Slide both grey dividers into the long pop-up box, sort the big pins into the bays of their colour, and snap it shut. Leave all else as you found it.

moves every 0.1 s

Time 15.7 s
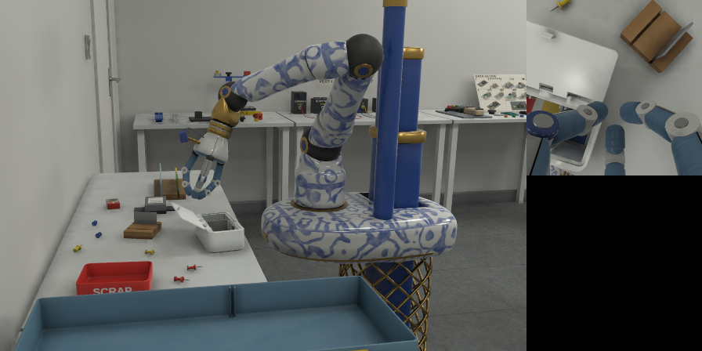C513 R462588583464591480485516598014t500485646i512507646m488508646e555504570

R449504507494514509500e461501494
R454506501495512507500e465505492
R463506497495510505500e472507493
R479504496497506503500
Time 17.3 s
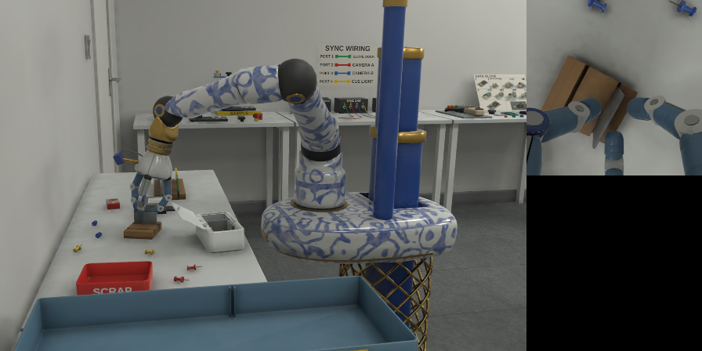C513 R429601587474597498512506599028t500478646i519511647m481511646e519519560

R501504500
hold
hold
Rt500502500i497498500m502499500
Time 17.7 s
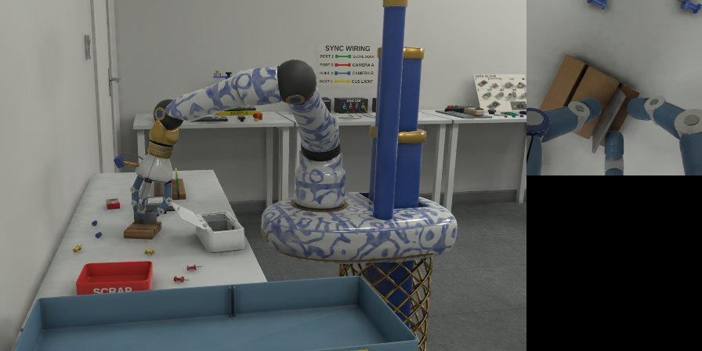C513 R430602587474596497512506599028t500478646i519511647m481511646e519519560

Rt500505500i495497500m504498500
hold
Rt500505500i495497500m504498500
Rt500505500i495497500m504498500
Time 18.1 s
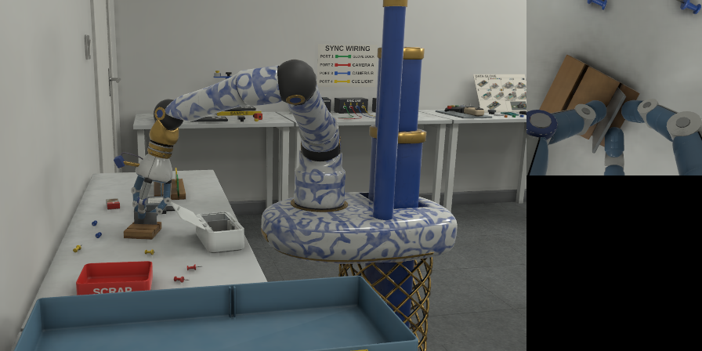C513 R429602587474596497512506599018t500483646i514508647m484509646e519519560

Rt500505500i495497500m504498500
Rt500505500i495497499m504498500
Rt500505500i495497499m504497500
Rt500505500i495497500m504497500
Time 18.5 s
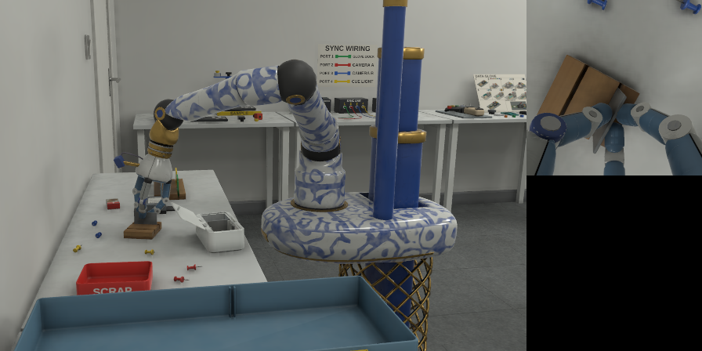C513 R429602587474596497512506599006t500489647i508506647m489506647e519519560

Rt500499500i500499500m504497500
Rm505497499
Rm505497499
Rt500504498i497498498m502498498
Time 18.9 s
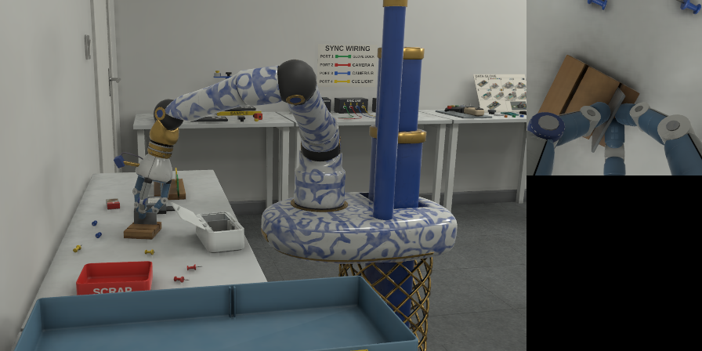C513 R430602587474596497512506599004t500487647i508505647m493504647e519519560

Rt500508497i491495496m506496496
Rt500512494i486492492m511493492
Rt500512494i486491491m513492491
R500498500
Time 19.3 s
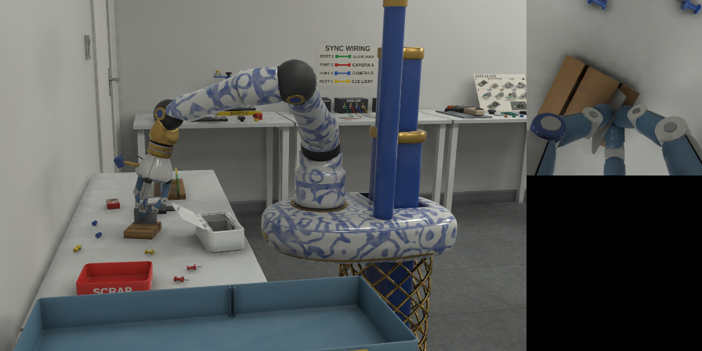C513 R429602587474596497512506599000t500490646i505504646m494504646e519519560

R500490500
R500482500
R500479501
R500481501
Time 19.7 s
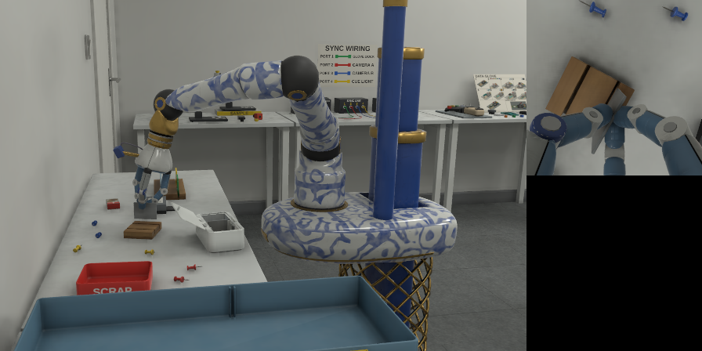C513 R429595587473596497512506599000t500490646i505504646m494504646e521517561

R500488500
hold
hold
hold
R505488499497497505500
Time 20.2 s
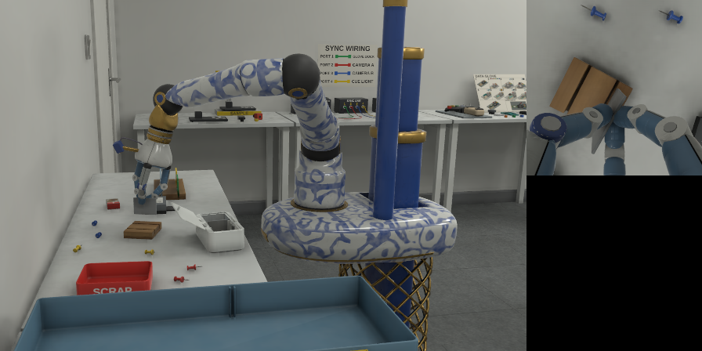C513 R429593587474596497512506599000t500490646i505504646m494504646e521516562

R510475496495494510500
R520465491493492513500e543474512
R527465486493491513500
R536469482492490512500
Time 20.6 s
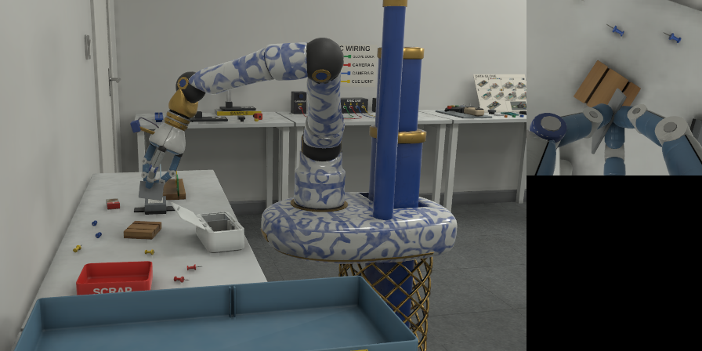C513 R436580583459590485500516599000t500490646i505504646m494504646e538506567

R542474479493489509500e559485518
R547482476496489504500m512493492e556496512
R549490473500489500500e551506506
R549499472504489495500e543512501
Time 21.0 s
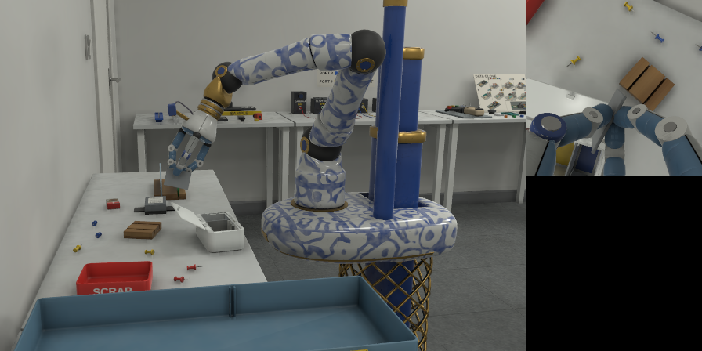C513 R455572573455585473483522596000t500490646i505504646m494504646e561503573

R547507472507490491500e535516497
R541516475511491490500e524520490
R534524479514492490500e516525483
R524529485515494491500e507523482
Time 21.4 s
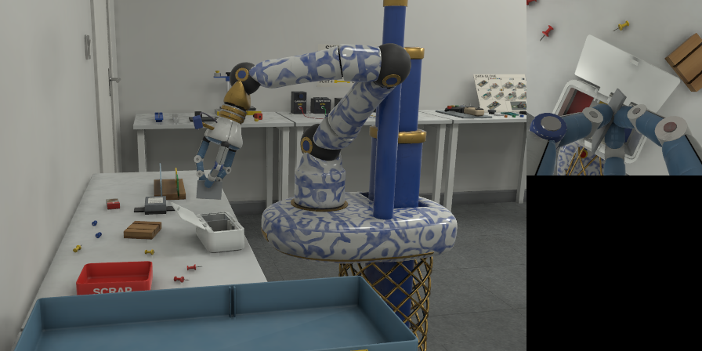C513 R473578563469593480472511595000t500490646i505504646m494504646e573511570

R515530491513495493500e501518486
R507524496507497496500e498510491
R502517499
R500508500
